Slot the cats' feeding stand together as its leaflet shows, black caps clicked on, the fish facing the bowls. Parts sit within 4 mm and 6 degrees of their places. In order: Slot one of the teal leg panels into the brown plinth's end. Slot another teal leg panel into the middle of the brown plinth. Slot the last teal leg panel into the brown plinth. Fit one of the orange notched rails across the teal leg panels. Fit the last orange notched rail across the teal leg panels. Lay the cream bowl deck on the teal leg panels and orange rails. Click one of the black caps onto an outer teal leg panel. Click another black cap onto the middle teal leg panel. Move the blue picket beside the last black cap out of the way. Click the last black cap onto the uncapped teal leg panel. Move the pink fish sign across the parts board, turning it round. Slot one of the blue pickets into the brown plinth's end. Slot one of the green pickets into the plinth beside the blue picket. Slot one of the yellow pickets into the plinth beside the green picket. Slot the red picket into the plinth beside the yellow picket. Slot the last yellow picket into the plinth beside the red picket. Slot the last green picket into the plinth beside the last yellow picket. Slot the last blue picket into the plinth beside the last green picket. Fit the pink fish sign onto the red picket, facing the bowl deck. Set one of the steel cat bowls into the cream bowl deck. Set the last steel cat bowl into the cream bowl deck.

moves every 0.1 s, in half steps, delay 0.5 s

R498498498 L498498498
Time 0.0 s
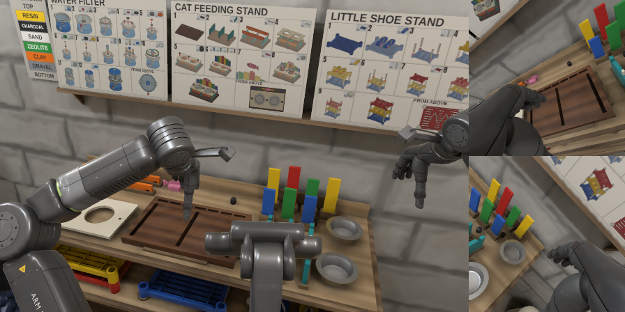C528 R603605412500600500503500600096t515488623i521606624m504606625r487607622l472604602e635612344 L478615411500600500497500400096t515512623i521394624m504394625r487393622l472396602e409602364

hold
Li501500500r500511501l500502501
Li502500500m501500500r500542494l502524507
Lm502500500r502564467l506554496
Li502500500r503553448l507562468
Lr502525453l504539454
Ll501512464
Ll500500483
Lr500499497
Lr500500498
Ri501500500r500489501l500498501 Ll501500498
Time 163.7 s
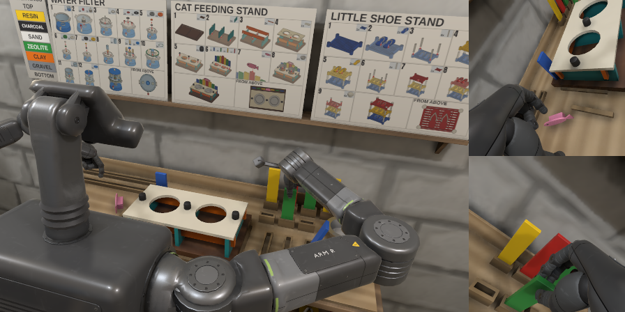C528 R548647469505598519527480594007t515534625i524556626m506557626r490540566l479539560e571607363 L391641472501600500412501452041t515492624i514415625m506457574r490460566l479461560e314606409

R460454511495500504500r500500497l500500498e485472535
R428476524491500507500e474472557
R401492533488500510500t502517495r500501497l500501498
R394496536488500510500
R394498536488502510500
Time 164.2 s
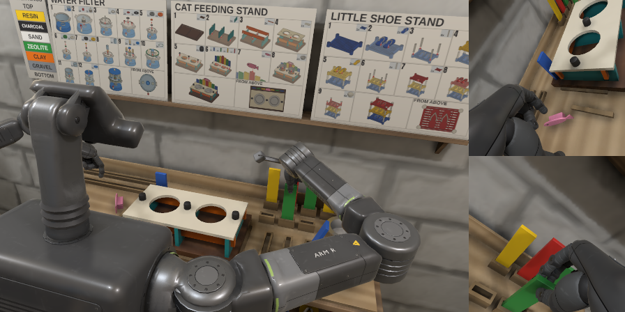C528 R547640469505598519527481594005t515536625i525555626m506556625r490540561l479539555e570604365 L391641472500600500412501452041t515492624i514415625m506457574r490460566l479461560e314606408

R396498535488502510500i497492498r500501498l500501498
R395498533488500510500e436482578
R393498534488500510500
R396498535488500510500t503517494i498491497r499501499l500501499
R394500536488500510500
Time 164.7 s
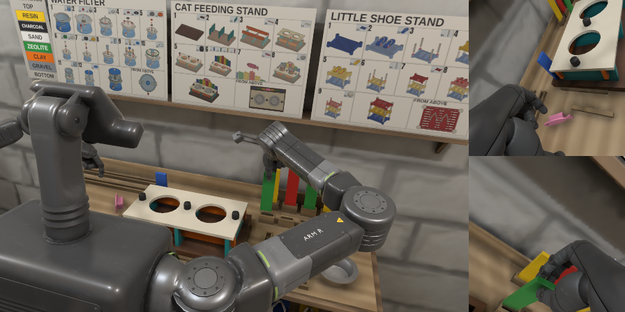C528 R526636476498600510528491595005t514535625i525554625m506557625r490541558l479540553e560599383 L391641472500600500412501452041t515492624i514415625m506457574r490460566l479461560e314606409

R396500535488500510500
R393500534489500511500e410494558
R395500533489502511500
R397500534488502510500
R409506529490500509500
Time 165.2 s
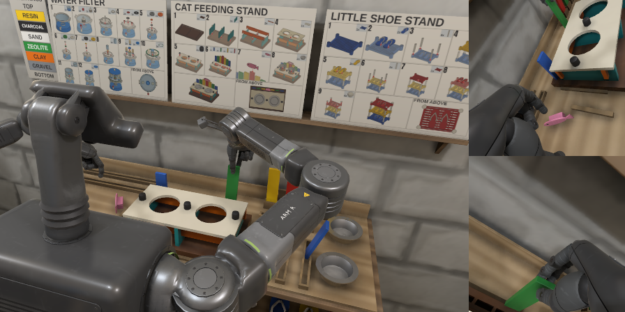C528 R498636485490599498529505596005t514536625i524555626m506557625r490542556l478541551e543597402 L391641472501600500412501452041t515492624i514415625m506457574r490460566l479461560e314606408

R431518521
R461518511499500502500
R486508502
R499498498
hold
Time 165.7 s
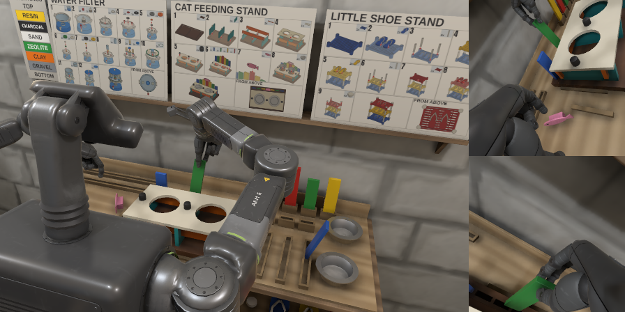C528 R470637494481597487529518594005t514536625i524555626m506557625r490542556l478542551e518597415 L391641472501600500412501452041t515492624i514415625m506457574r490460566l479461560e314607408

hold
R501496498499510504500
R501496498498518509500
R497502497498514507500
R493508496499506502500
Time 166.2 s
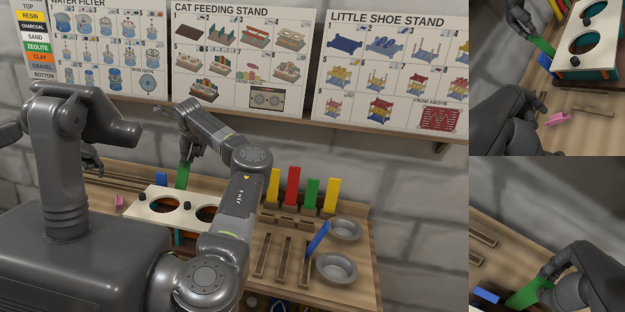C528 R463640497480597485528520594005t514536625i524555626m506557625r490542556l478542551e513598417 L391641472501600500412501452041t515492624i514415625m506457574r490460566l479461560e314606409

R493510498
R497508497
R501506498
R503504497
R508502500
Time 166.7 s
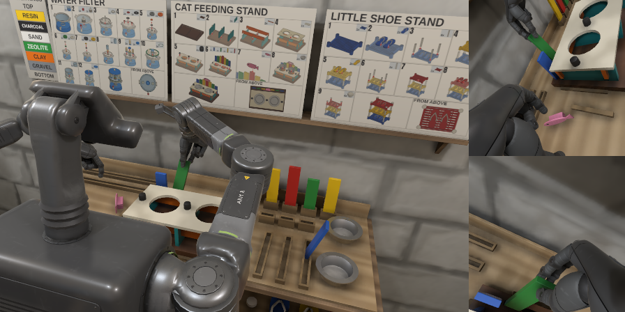C528 R462640497474596486535523591005t514536625i524555626m506557625r490542556l478542551e512599417 L391641472501600500412501452041t515492624i514415625m506457574r490460566l479461560e314607409

R511500501e498494501
R512498499504500499500
R506496492508500498500
R494496479516500491500
R481494468525498485500
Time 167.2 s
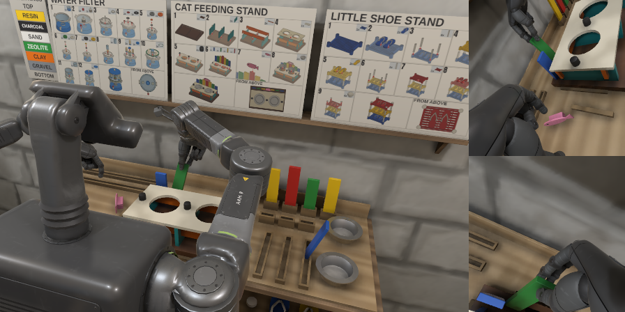C528 R462642497475596486536523591005t514536625i524555626m506557625r490542556l478542551e512600417 L391641472501600500412501452041t515492624i514415625m506457574r490460566l479461560e314607409

R468498461527496478500
R465502462522496475500
R464508466521498478500
R470512473517500481500
R483510482511500489500
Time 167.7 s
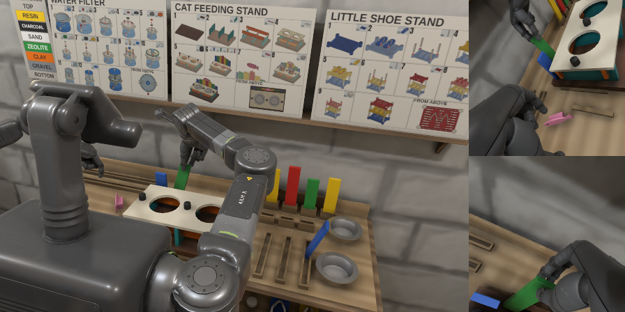C528 R462642495479597494536514592005t514536625i524555626m506557625r490542556l478542551e517598415 L391641472501600500412501452041t515492624i514415625m506457574r490460566l479461560e314606409

R495508491
hold
hold
hold
hold
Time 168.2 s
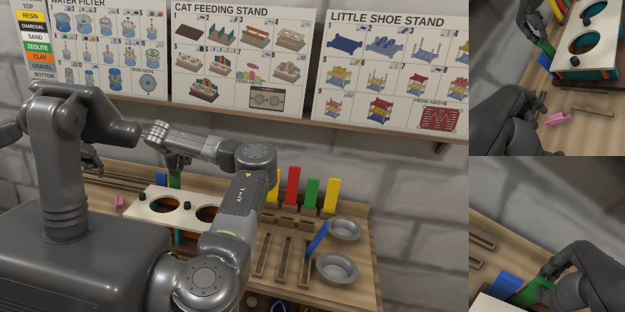C528 R454644488497599512535489593005t514536625i524555626m506557625r490542556l478542551e514596416 L391641472501600500412501452041t515492624i514415625m506457574r490460566l479461560e314606409

Rt502508497i499495498m500496498
R501498498t501500500i500499500m500499500
R501496498t500499500i500501500m500501500
R502492499t500499500i500502500m500502500
R502474499t500499500i500503500m500503500e497480497
R508456498t500498500i500503500m500503500
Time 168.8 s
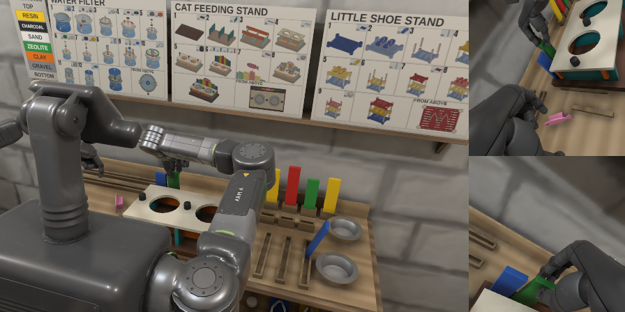C528 R454645488498599513535488593005t514535625i524555626m506557625r490542556l478542551e514596416 L391641472501600500412501452041t515492624i514415625m506457574r490460566l479461560e314606409

R541454499501498496500t501493499i499510499m500508500r500500503l500499503
R579464501500498492500r500499503
R607478504499498490500t501496499r500498507l501498506
R613488504499496490500l500499503e568492469
R616492505499496490500l501498504e569494464
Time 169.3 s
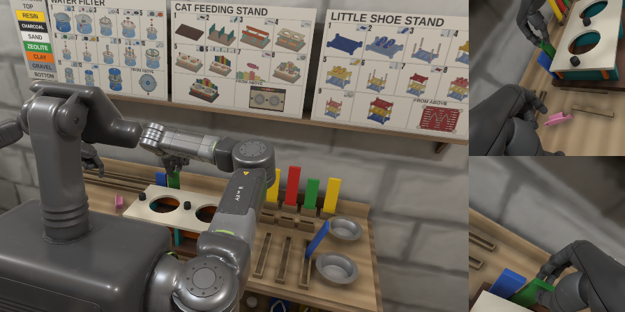C528 R454641488498599513535488593011t514533625i524558627m506560625r490542556l478542551e514593415 L391641472501600500412501452041t515492624i514415625m506457574r490460566l479461560e314607409

R613492504501496489500r500500502l501499503e561498467
R615492504501498489500r500500502e562502462
R617492503501498489500r500500502e556504464
R615492504499498488500r500500502l500500501e550502463
R615492504499496488500e546506464
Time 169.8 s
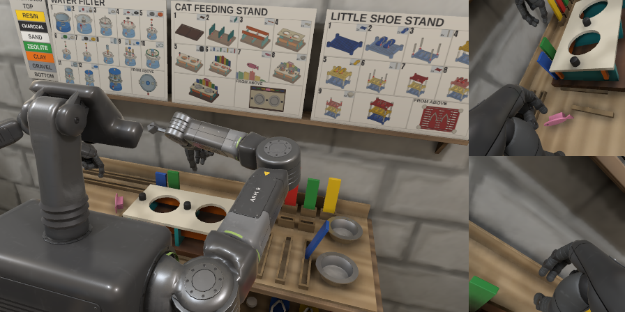C528 R480636489506599513531486594024t515527624i523567625m506566625r490540563l478540556e530590408 L391641472501600500412501452041t515492624i514415625m506457574r490460566l479461560e314606409

R613490504501496489500e544504463
R615494504501496489500e540504464
R613496504501498489500
R605502504499498490500
R575522502500498494500
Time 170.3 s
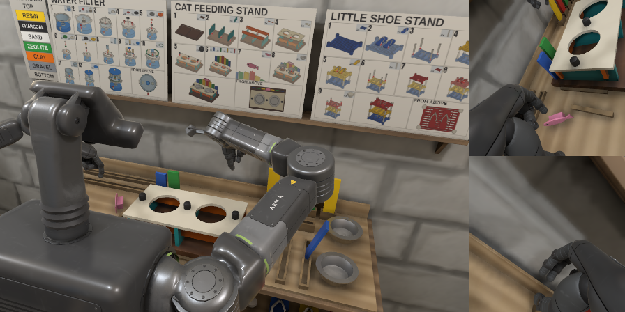C528 R509634491516598513527483595024t515527624i523567625m506566625r490540566l479539559e545591398 L391641472501600500412501452041t515492624i514415625m506457574r490460566l479461560e314606408

R542536501501498496500
R514528498
hold
hold
hold
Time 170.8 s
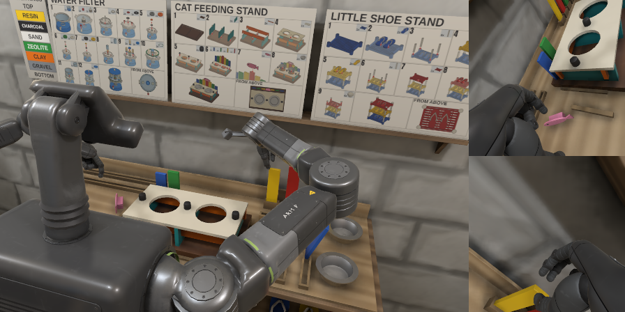C528 R536635492523596513523481596024t515527624i523567625m506567625r490540566l479539559e553593390 L391641472501600500412501452041t515492624i514415625m506457574r490460566l479461560e314606408

R501498498
R501506498t500504500i500495500m500495500
R499520498
R499522498i500495500m500495500
R499512498t500503501i500495500m500495500
Rt500503500i500495500m500495500
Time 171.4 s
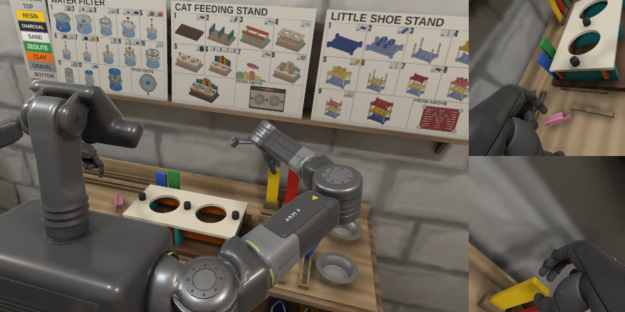C528 R538639492524596514522481596024t515527624i523567625m506567625r490540566l479539559e554595390 L391641472501600500412501452041t515492624i514415625m506457574r490460566l479461560e314606408

Rt500504500i500494500m500495500
Rt500505500i500494500m500495500
Ri500494500m500495500
R501498498t500502499i500498499m500499499
Rt501508497i499496498m500497498r500501499l500501499
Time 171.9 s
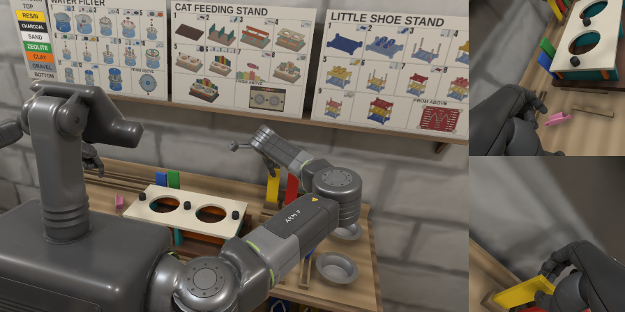C528 R538643493524596514522481596013t515531624i523560626m506560625r490540566l479539559e554597390 L391641472501600500412501452041t515492624i514415625m506457574r490460566l479461560e314606408

Rt501514495i499495497m500495497r500500497l501500497
R501494498t502515495i498493497m500494497
R501476496m499493496r500500497l501501497e498482499
R498456494502500501500m499493497r500500497l501501497
R490446486508500500500
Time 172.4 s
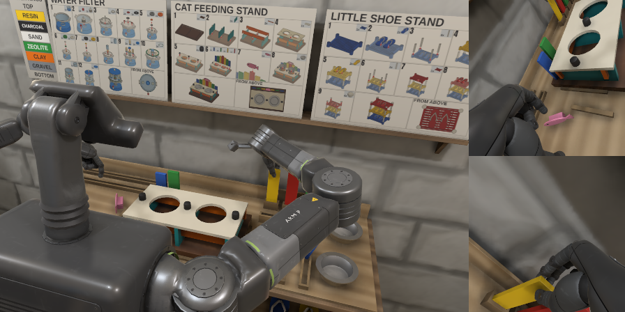C528 R537643493524596514522481596007t515533625i524555626m506556626r490540566l479539559e554597390 L391641472501600500412501452041t515492624i514415625m506457574r490460566l479461560e314606408

R478450479512502499500i499492497r500500497l500500498
R446466486501502504500
R417486500488502510500r500501497l500500498
R397498510479500514500e441484558
R391502511477502515500e432484560
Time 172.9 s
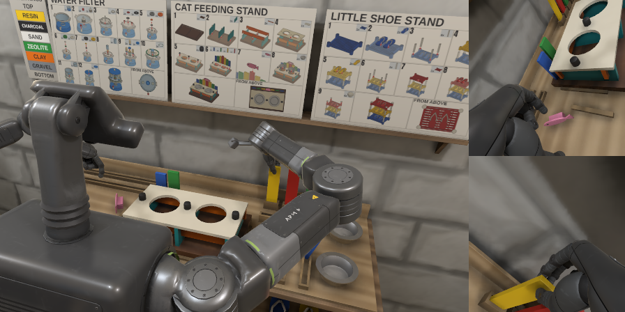C528 R537637492524596515522480595005t515535624i523555625m506555625r490540561l479540555e555594389 L391641472501600500412501452041t515492624i514415625m506457574r490460566l479461560e314606408

R392498509477502515500t501514495r500501498l500501499e425486560
R394496506479502514500e426494554
R394496506479500514500e419498553
R394500508477500515500r499501499l500501499e412502551
R395502510477502515500e405502547
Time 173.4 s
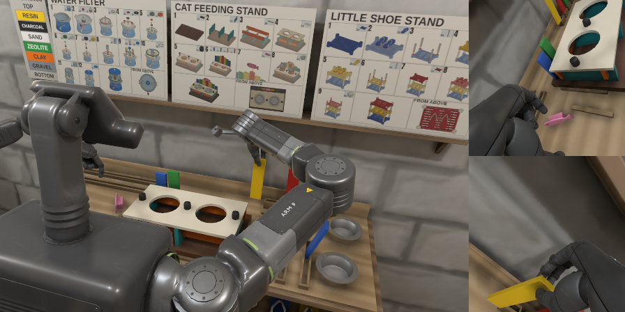C528 R519632491518598509525487596005t515535624i524555625m506555625r490541558l479540552e545590398 L391641472500600500412500452041t515492624i514415625m506457574r490460566l479461560e314607409

R399502509481502514500
R421508507488502510500
R448516506493500506500
R476514503
hold
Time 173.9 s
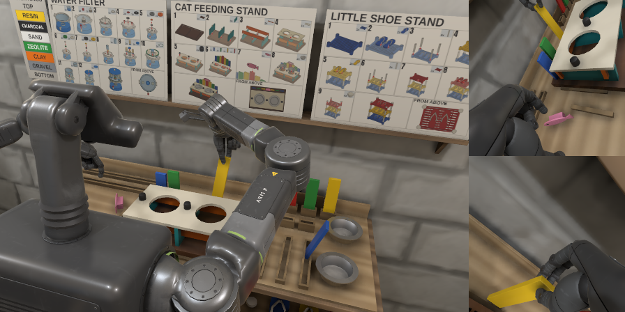C528 R490633493505599488526510596005t515535624i524555625m506555625r490542556l478541551e524589411 L391641472501600500412501452041t515492624i514415625m506457574r490460566l479461560e314606408

R501498498
hold
hold
R495502497
R491508496502500499500
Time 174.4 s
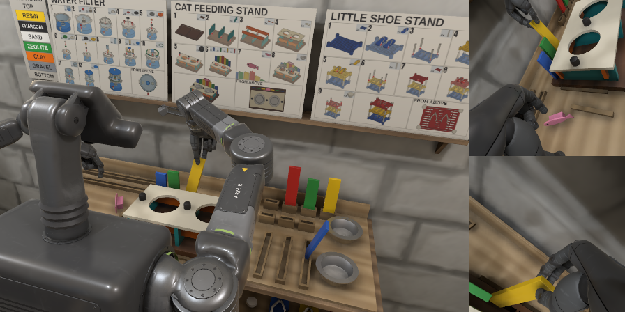C528 R475636495499598479526520594005t515535624i524555625m506555625r490542556l478542551e513591415 L391641472501600500412501452041t515492624i514415625m506457574r490460566l479461560e314607409

R493510496
R497508497502500499500
R501506498
R504504499
R508502500
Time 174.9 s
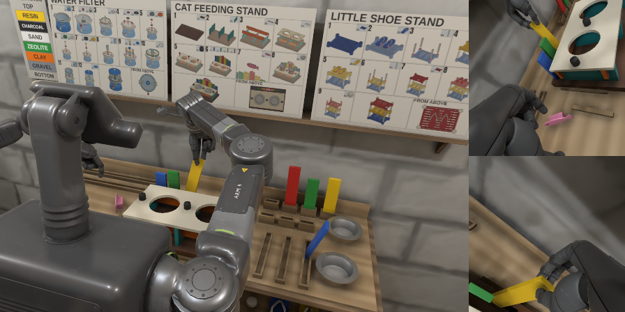C528 R473637495499598480526520595005t515535624i524555625m506555625r490542556l478542551e512592415 L391641472501600500412501452041t515492624i514415625m506457574r490460566l479461560e314607409

R513500501
R512498499504500499500
R506498492508500498500
R491496475516498491500
R477494463525498485500e522472488
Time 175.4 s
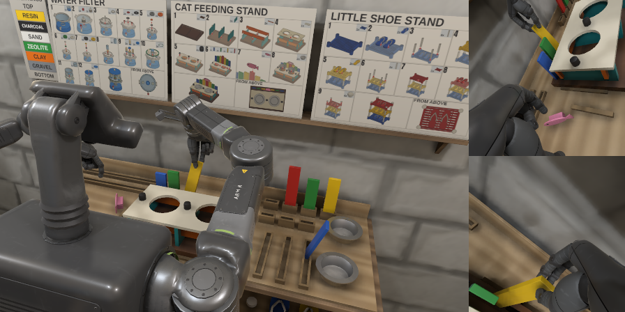C528 R473639495500598481526519595005t515535624i524555625m506555625r490542556l478542551e513593415 L391641472501600500412501452041t515492624i514415625m506457574r490460566l479461560e314607409

R466496458525498479500e506470490
R462502461522498475500e485476498
R461508465521498478500
R469512469517498481500
R482512480509500489500
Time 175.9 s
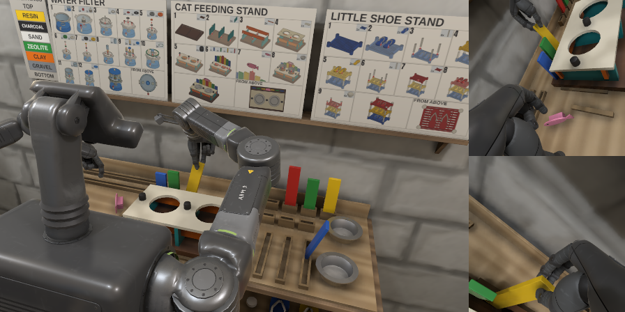C528 R473639492506599491526507596005t515535624i524555625m506555625r490542556l478542551e518590413 L391641472501600500412501452041t515492624i514415625m506457574r490460566l479461560e314607409

R495508491503500495500
hold
hold
R501500498
hold
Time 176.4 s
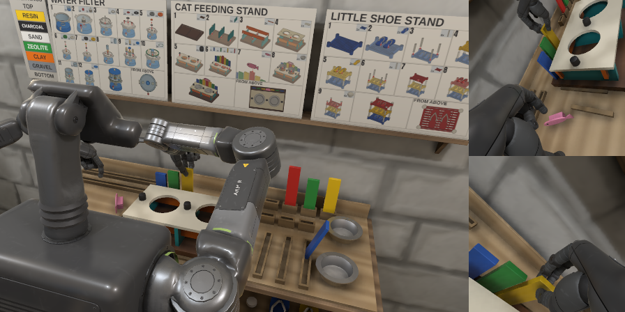C528 R465641485523597508524486596005t515535624i524555625m506555625r490542556l478542551e514586413 L391641472501600500412501452041t515492624i514415625m506457574r490460566l479461560e314606409

hold
Rt501507498i499496499m500497499
R501498498t500499500i500499500m500499500
R501496498i500501500m500501500
R501492498t500499500i500502500m500502500
R501480498t500499500i500503500m500503500
R508464498502500501500t500498500i500503500m500503500
R532456497t500493500i500509500m500509500r500500503l500499503
R564458499503500503500t500495500r500499504e550480478
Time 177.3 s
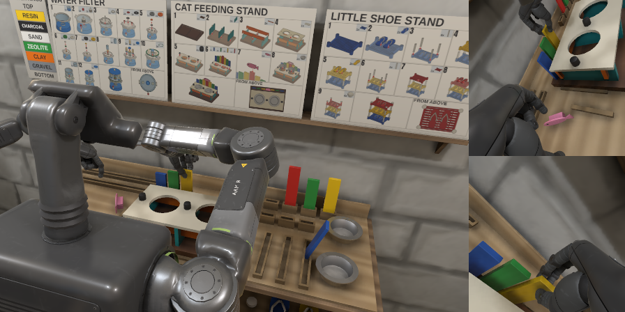C528 R465641485524597508524486596008t515533624i524555626m506555626r490542556l478542551e514587414 L391641472501600500412501452041t515492624i514415625m506457574r490460566l479461560e314606409

R593470499505500505500t500497500r500498508l501498506e574488467
R608484499506500507500l501499504e584498460
R612492500506500507500l500500503
R610490501508500506500r500500502l500500502
R610490501508500506500r500500502
